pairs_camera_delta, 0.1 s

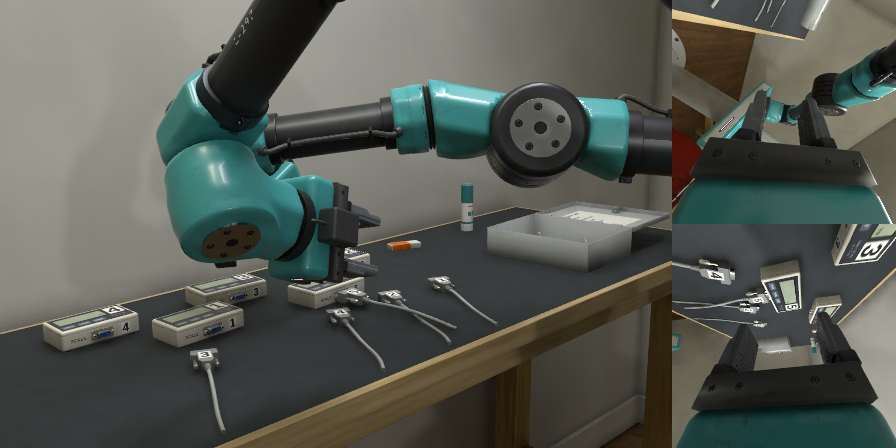R -66 4 1134, 37 75 54, -72 -13 68, 73. L 22 22 815, 64 20 74, 7 -98 21, 41. Camera 369, -2 -98 -21

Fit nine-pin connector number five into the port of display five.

done
